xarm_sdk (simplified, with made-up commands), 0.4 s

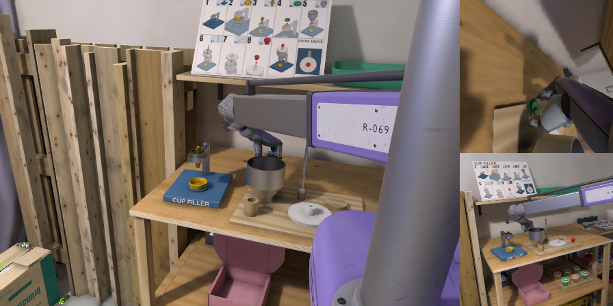R 739 300 867, -28 -20 -94, 59 -81 0, 6, tips 13 37 122, 15 82 123, 6 34 79, -8 30 71, -18 31 64. Camera -269 268 1300, 92 15 -36, 17 -99 3
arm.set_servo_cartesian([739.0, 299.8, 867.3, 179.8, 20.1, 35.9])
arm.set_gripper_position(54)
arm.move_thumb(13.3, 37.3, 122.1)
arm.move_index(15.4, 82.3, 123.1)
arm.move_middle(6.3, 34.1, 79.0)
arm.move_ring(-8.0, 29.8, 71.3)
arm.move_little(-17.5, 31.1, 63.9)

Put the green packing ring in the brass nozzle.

arm.set_servo_cartesian([737.5, 335.9, 916.0, 179.7, 19.8, 49.3])
arm.set_gripper_position(0)
arm.move_thumb(13.6, 41.8, 120.7)
arm.move_index(15.3, 78.6, 123.9)
arm.move_middle(6.2, 34.1, 78.8)
arm.move_ring(-8.3, 29.4, 71.0)
arm.move_little(-16.8, 31.2, 64.4)
